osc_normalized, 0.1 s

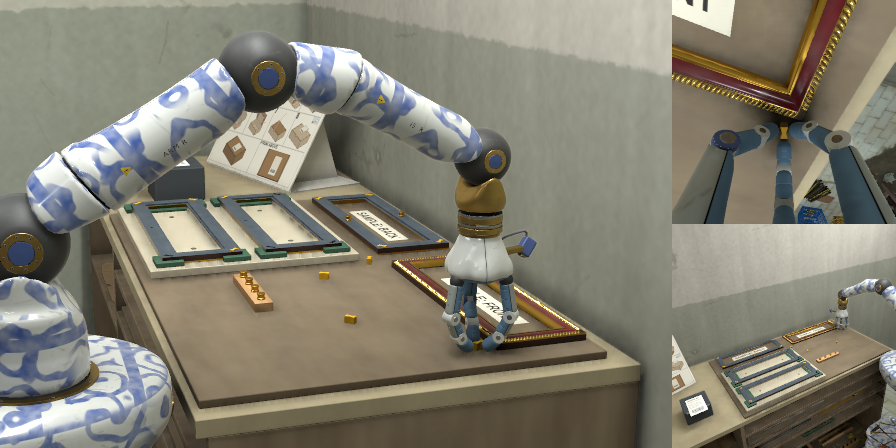R 644 21 28, 0 0 -100, -18 -98 0, 16, tips 0 -16 146, 14 8 147, -14 8 147. Base. Camera 47 -1295 554, 28 93 -25, 96 -29 0

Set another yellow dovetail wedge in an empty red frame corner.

[0.000, 0.000, 0.000, 0.000, 0.000, 0.000, 0.90, 0.000, 0.007, 0.000, -0.007, -0.007, 0.000, 0.007, -0.007, 0.000, 0.000, 0.000, 0.000]
